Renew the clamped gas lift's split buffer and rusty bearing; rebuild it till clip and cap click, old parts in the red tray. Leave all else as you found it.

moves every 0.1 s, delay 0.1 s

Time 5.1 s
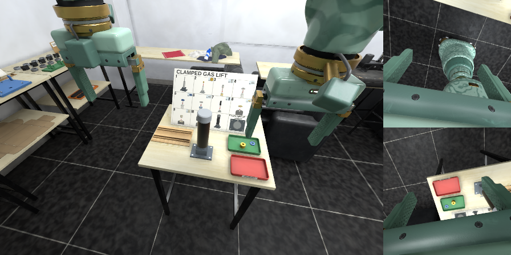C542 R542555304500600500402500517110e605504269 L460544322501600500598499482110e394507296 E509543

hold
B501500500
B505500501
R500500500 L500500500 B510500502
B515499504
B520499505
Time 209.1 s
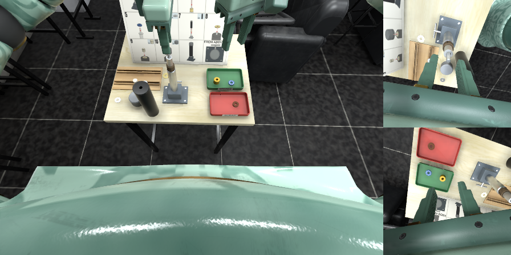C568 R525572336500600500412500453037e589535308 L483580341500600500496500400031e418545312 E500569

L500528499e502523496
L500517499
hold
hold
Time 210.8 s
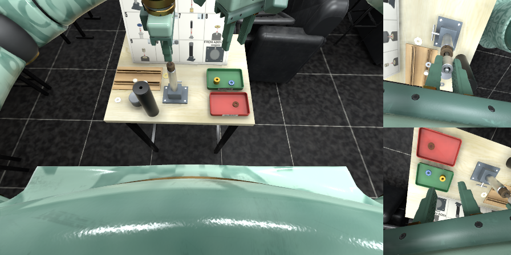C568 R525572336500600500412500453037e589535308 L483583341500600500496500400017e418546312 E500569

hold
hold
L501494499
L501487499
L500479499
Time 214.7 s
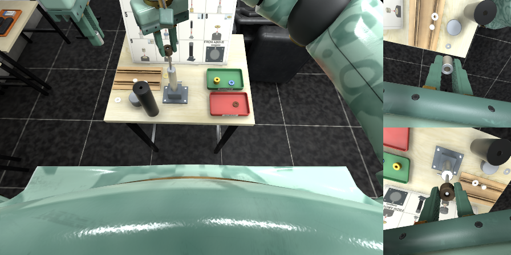C568 R482576340500600500412500453024e548535314 L440571340500600500496500400017e386538297 E500569

R518486495
R529504492
R536520491
R536534491
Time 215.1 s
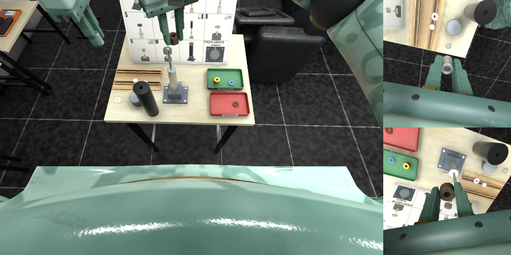C568 R491573338500600501412500453024e560535314 L441571340500600500496500400017e386538297 E500569

R533542491e533535495
R530545491e530539492
R529545492e529537489
R530544492e528535486
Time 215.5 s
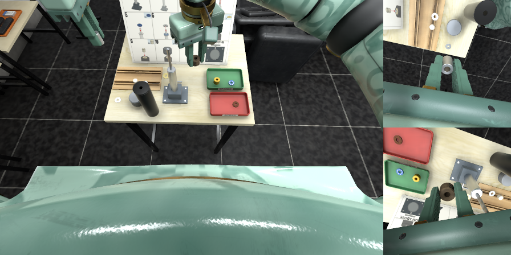C568 R504590335500600500411500453024e573550311 L440571340500600500496500400017e386538297 E500569

R530544492e527535483
R530544492e526534481
R529544492e524532479
R529543492
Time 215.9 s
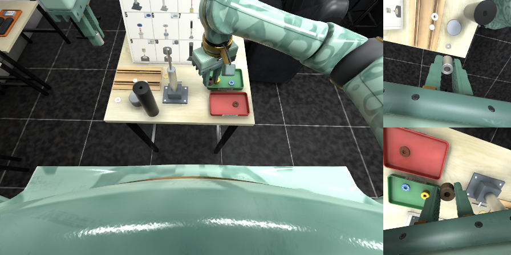C568 R517609332500600500411500453024e584564303 L440571340500600500496500400017e386538297 E500569

R527541492
R522533493
R515523495
R507512498
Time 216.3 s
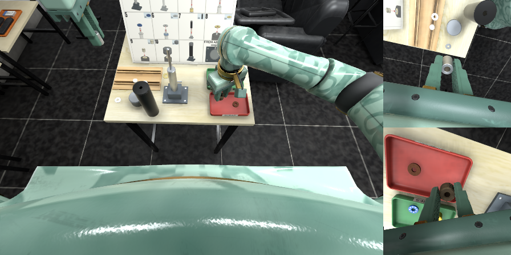C568 R527624329500600500411500454024e591572295 L440571340500600500496500400017e386538297 E500569

R503504499
hold
hold
R500509500
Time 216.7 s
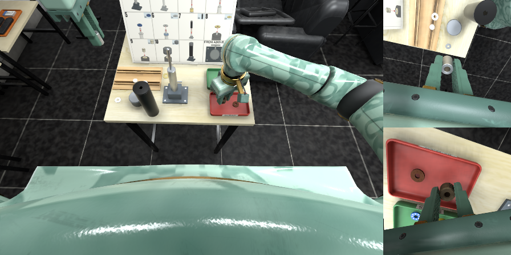C568 R528626329500600500411500454024e592573294 L440571340500600500496500400017e386538297 E500569

R500518500
R500516499
R500508499
hold
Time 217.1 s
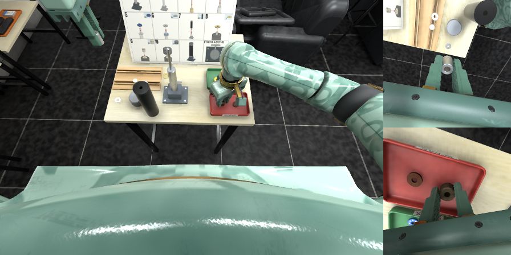C568 R528632329500600500411500454024e591576293 L440571340500600500496500400017e386538297 E500569

hold
hold
R500499500500500500513
hold
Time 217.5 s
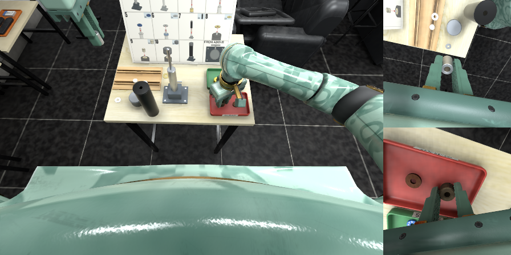C568 R528632329500600500411500454026e591576293 L440571340500600500496500400017e386538297 E500569

hold
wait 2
R500498499
R500493499
R500485500
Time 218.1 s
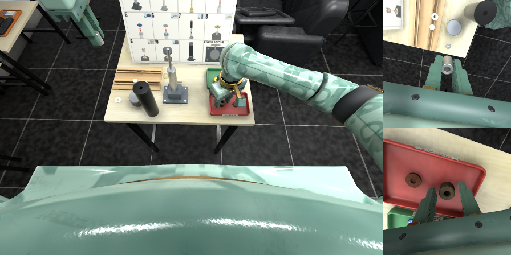C568 R528631329500600500411500454037e591575293 L440571340500600500496500400017e386538297 E500569

R500479504
R499478510
R497485521e489493510
R495496534e480498511
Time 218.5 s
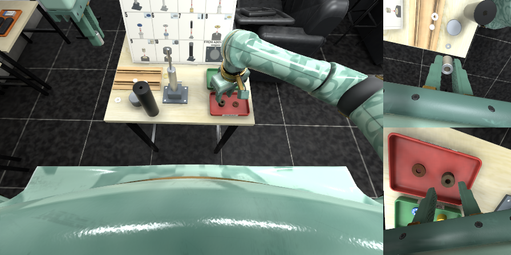C568 R528623333500600500411500454037e590571297 L440571340500600500496500400017e386538297 E500569

R494504542e473500512
R493506545e469499513
R494506540
R496504530
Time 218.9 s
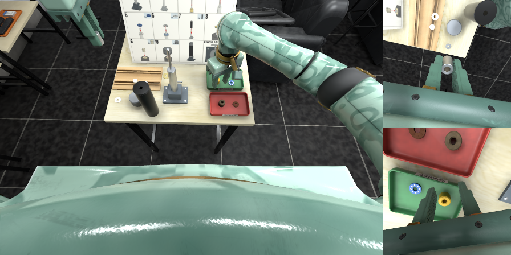C568 R525626351500600499411499454037e578571302 L441571340500600500496500400017e386538297 E500569

R498503518
R499501508
hold
hold
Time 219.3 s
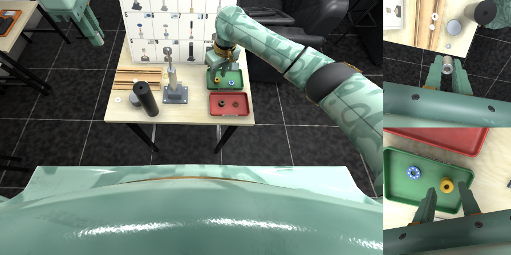C568 R525626356500600500411500454037e575570303 L441571340500600500496500400017e386538297 E500569

hold
R500506500
R500512500
R500515499
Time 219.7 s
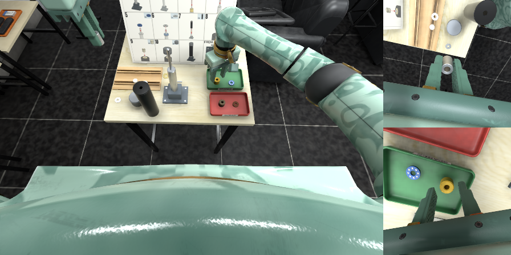C568 R525629356500600500411500454037e574571302 L440571340500600500496500400017e386538297 E500569

R500513499
R500507499
hold
R501500500
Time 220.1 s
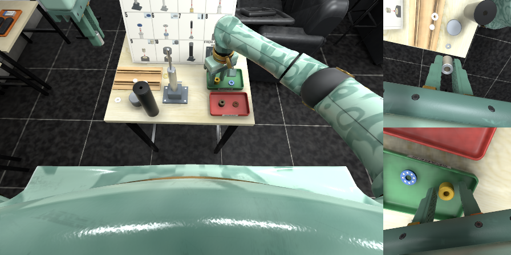C568 R525632355500600500411500454037e573573302 L440571340500600500496500400017e386538297 E500569

hold
R500500500500500500482
hold
hold
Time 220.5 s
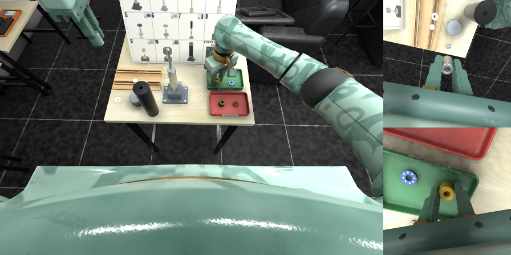C568 R525633356500600500411500454024e573573302 L440571340500600500496500400017e386538297 E500569

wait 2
R500498499
R500496499
R498486499
R495474498
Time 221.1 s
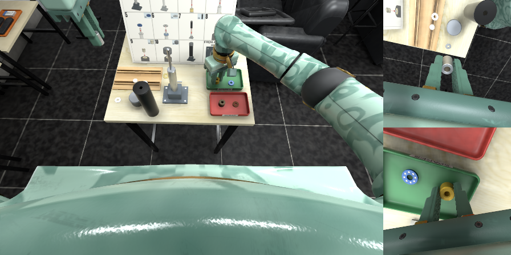C568 R525630355500600500411500454023e574572302 L440571340500600500496500400017e386538297 E500569

R487462495
R481456493
R476453492
R475452491
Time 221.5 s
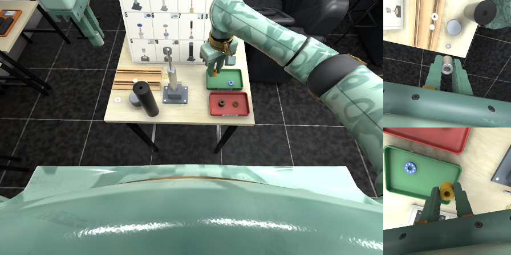C568 R518613353500600501411500454023e573564306 L440571340500600500496500400017e386538297 E500569

R475452490
R475452490
R475453490
R474453491
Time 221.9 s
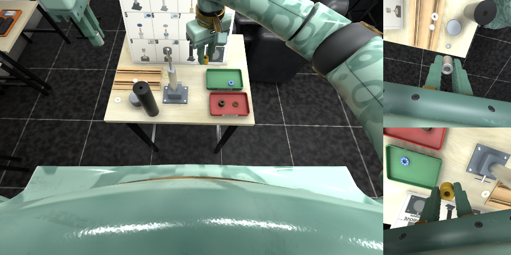C568 R507594349500600500412500453023e568551311 L440571340500600500496500400017e386538297 E500569

R471456490
R467460488e473471506
R462469485e468477503
R459479484e466483500
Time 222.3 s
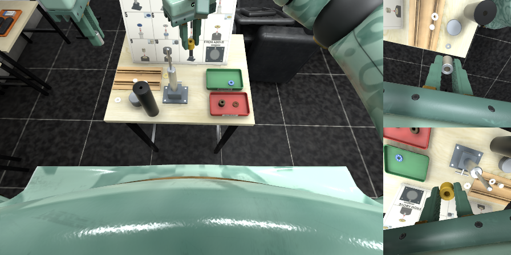C568 R494577344500600500411500453023e557539314 L440571340500600500496500400017e386538297 E500569

R465488486
R474495490
R487498495
hold
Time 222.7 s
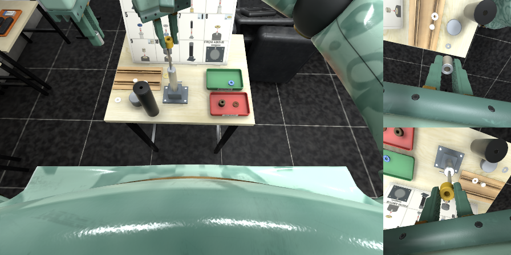C568 R483575341500600500412500453023e548535314 L441571340500600500496500400017e386538297 E500569

hold
hold
R500505499
R500511499
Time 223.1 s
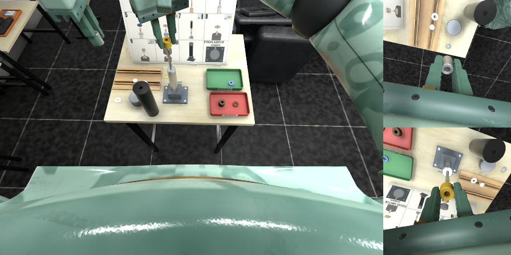C568 R482575340500600500412500453023e548536314 L441571340500600500496500400017e386538297 E500569

R500519499
R500525500
R500530500
R500531499e500525497
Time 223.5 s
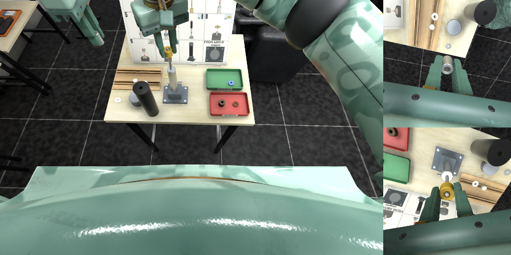C568 R482585341500600499412500453024e548543313 L440571340500600500496500400017e386538297 E500569

R501529499e501525496
R501524499
R500515499
R500508499
